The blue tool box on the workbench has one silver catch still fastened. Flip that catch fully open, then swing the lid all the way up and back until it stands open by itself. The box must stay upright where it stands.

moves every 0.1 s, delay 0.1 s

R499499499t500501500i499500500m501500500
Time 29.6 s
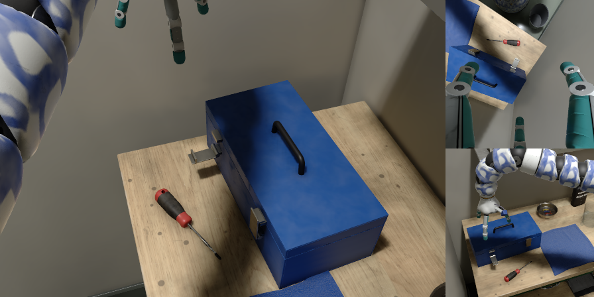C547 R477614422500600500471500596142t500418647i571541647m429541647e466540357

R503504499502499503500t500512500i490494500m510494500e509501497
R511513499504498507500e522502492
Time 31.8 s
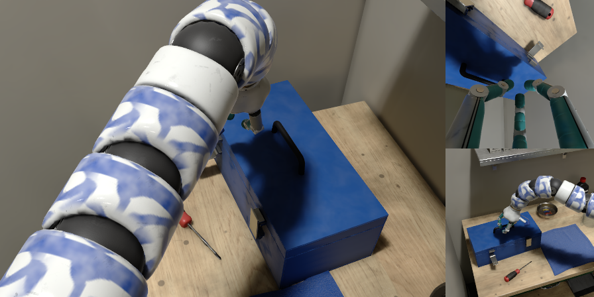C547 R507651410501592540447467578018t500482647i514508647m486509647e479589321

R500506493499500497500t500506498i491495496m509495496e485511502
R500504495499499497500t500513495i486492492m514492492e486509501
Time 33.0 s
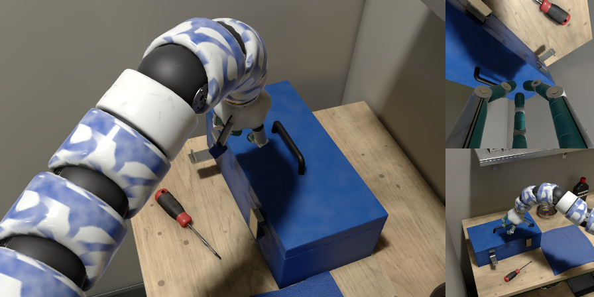C547 R509655404510592538443474578015t500484647i513508647m487508647e465597322

R500504495499499496500
R501504492499499495500
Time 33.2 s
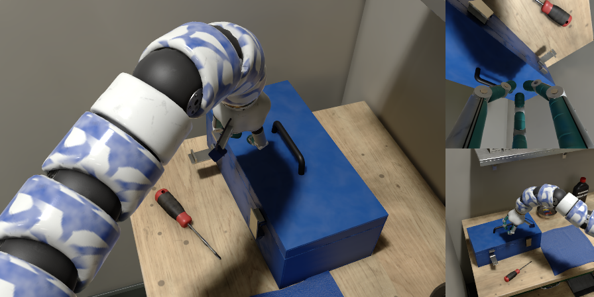C547 R509656404511592538442475577015t500484647i513508647m487508647e464598322

R502508484497498490500
R503513475495497485500
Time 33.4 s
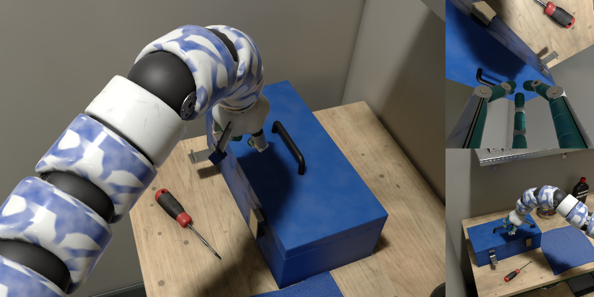C547 R510657402513592538441477577015t500484647i513508647m487508647e462599323

R503518466493495481500
R502524457489493477500
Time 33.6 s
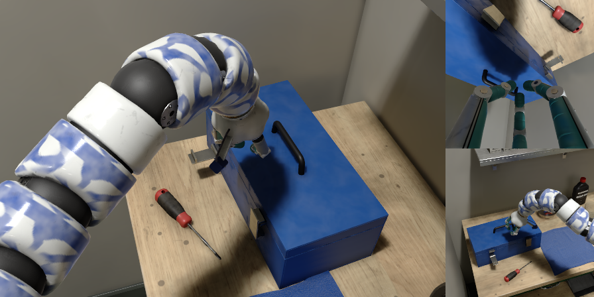C547 R510659399520591536438483576015t500484647i513508647m487508647e456601323

R502526449486492474500
R499527447483492474500
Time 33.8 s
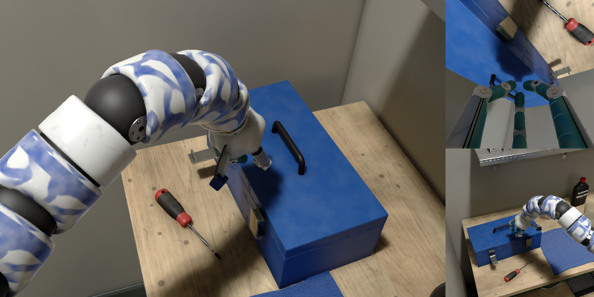C547 R511662393529590533433494574015t500484647i513508647m487508647e446605323

R498525451483493477500
R498518462486494481500
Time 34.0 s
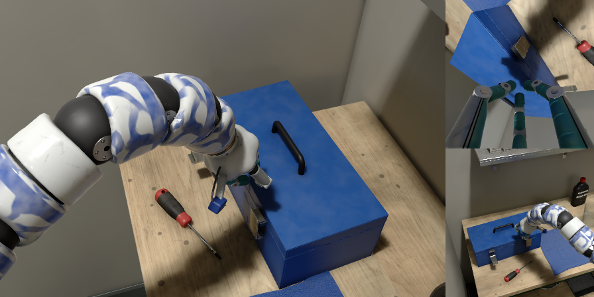C547 R512666384539588527430509571015t500484647i513508647m487508647e436609323

R498512474490496487500
R498506485494497492500
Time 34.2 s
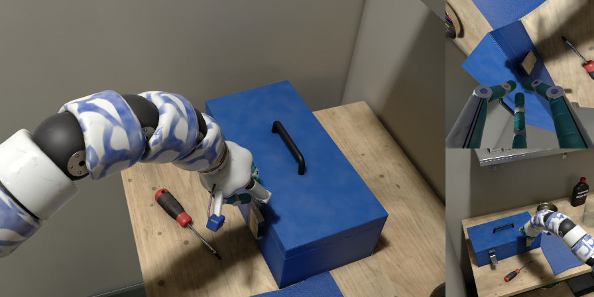C547 R512669378547586522429521568015t500484647i513508647m487508647e428613321

hold
Re498508499
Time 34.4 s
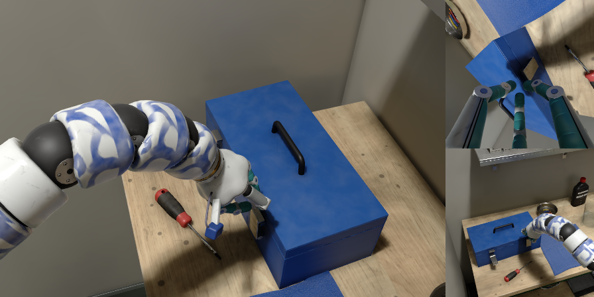C547 R512670376550584521429526566015t500484647i513508647m487508647e425615321

hold
hold
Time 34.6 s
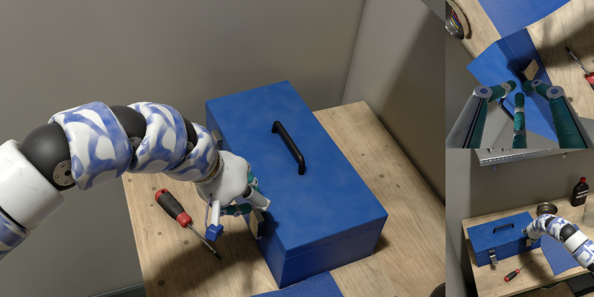C547 R512670375550584520429527565015t500484647i513508647m487508647e424616320

hold
hold
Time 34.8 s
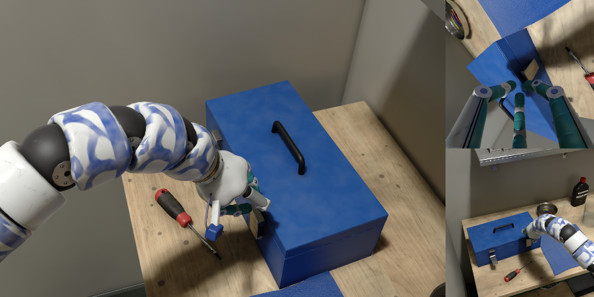C547 R512670375551584520429527565015t500484647i513508647m487508647e424617321

R500509501e502511499
R501517501e506520497
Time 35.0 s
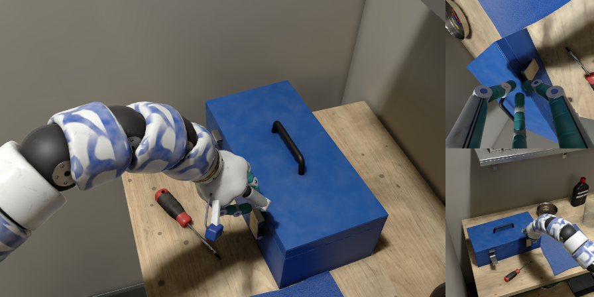C547 R512670376551584520429527566015t500484647i513508647m487508647e424617321

R502522502
R502523501
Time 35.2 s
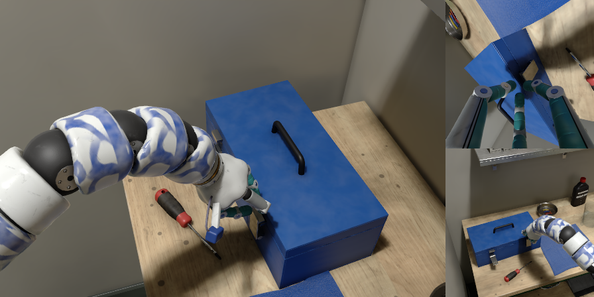C547 R512673376551584520429527566015t500484647i513508647m487508647e425619320

R501519501
R499515500
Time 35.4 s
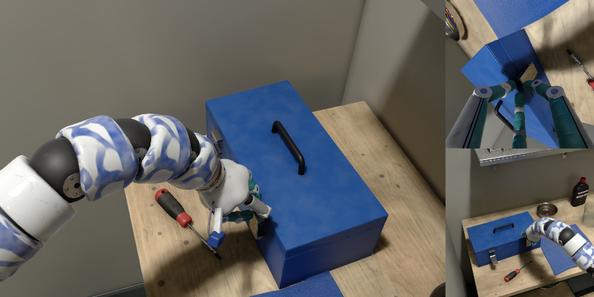C547 R513677376551584520430527566015t500484647i513508647m487508647e426623320

R498511499
R497507499
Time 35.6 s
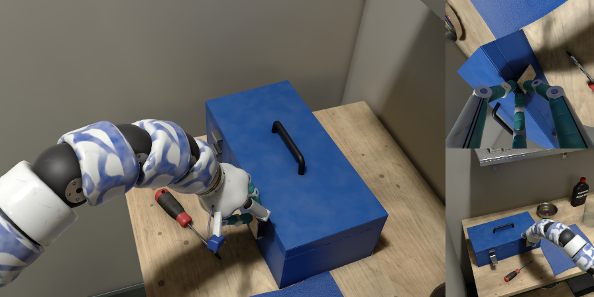C547 R513679376551584520429527565015t500485647i513508647m487508647e426624319

R493503497500500499500
R489503495501501498500
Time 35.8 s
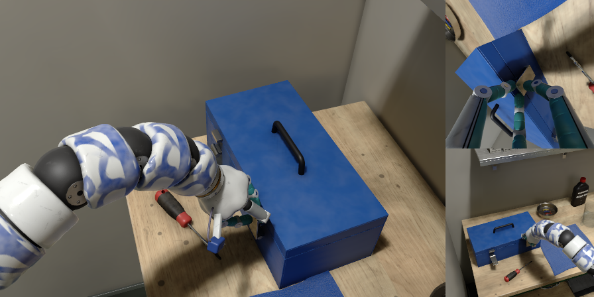C547 R512680376551584520429527565016t500484647i513508647m485507647e426625319

R484504493501501497500t500501499
R479506491502500495500t500502499m503501499
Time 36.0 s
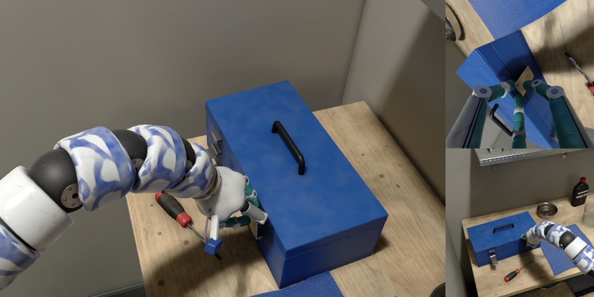C547 R511680376552583520430528566017t500483648i513508647m484508647e425625318

R476510490502500493500m504500499
R476515490503500491500t500503499m505500499
